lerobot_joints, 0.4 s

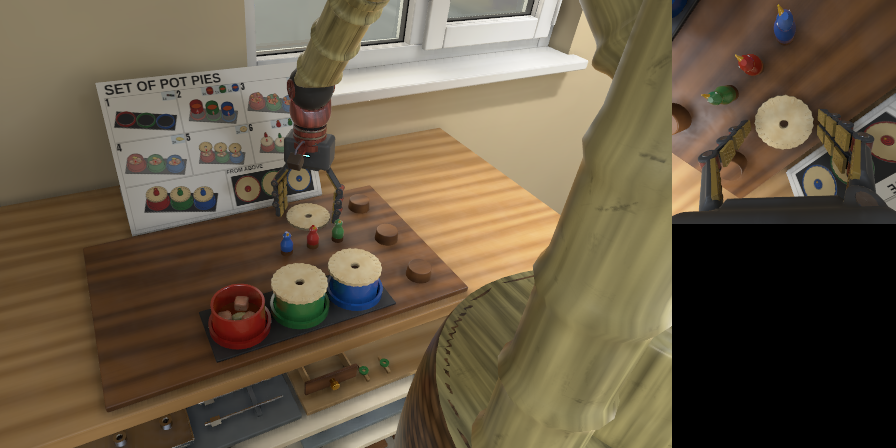R joints -5 49 42 49 -1 39 40, 723 59 28, 0 -1 -100, 56 83 0, 105. Torso joints 429. Base. Camera -113 337 651, 74 -31 -59, -34 -94 6
{"j1.pos": -4.9, "j2.pos": 48.8, "j3.pos": 42.3, "j4.pos": 49.2, "j5.pos": -0.5, "j6.pos": 39.2, "j7.pos": 39.6, "grip.pos": 80, "t1.pos": 429.3, "forward.pos": 0.0, "left.pos": 0.0, "turn_left.pos": 0.0}

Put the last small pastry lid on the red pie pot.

{"j1.pos": -4.9, "j2.pos": 48.8, "j3.pos": 42.3, "j4.pos": 49.2, "j5.pos": -0.5, "j6.pos": 39.2, "j7.pos": 39.6, "grip.pos": 59, "t1.pos": 429.3, "forward.pos": 0.2, "left.pos": 0.2, "turn_left.pos": 0.0}
